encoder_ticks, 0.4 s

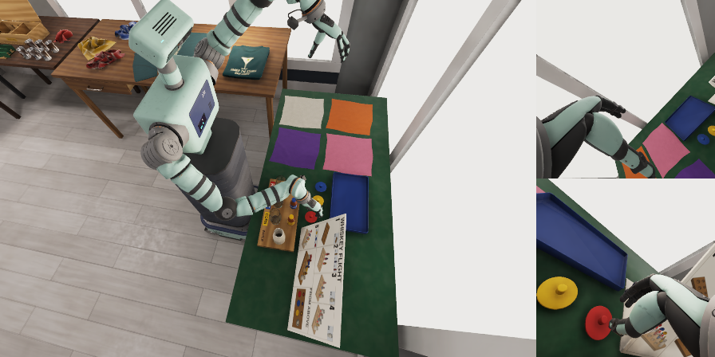R joints 37 22 -39 74 30 -84 87, 560 -175 79, 0 -1 -100, 94 -34 0, 30, tips 13 19 104, 17 62 105, 3 62 105. L joints 127 51 -80 76 130 -108 88, 507 92 661, 0 0 -100, -100 0 0, 81, tips 13 10 103, 18 -89 104, 3 -90 105. Torso joints 359. Base. Camera 515 -602 1129, -16 46 -87, 97 22 -6
2471,2296,1606,2887,2391,1094,3043,30,13,19,104,17,62,105,3,62,105,3497,2623,1139,2910,3525,824,3047,81,13,10,103,18,-89,104,3,-90,105,359,0,0,2048

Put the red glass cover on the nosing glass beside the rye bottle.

2474,2280,1567,2803,2345,1188,3047,30,13,18,104,17,60,105,3,60,105,3497,2623,1139,2910,3525,824,3047,81,13,10,103,18,-89,104,3,-90,105,359,0,0,2048
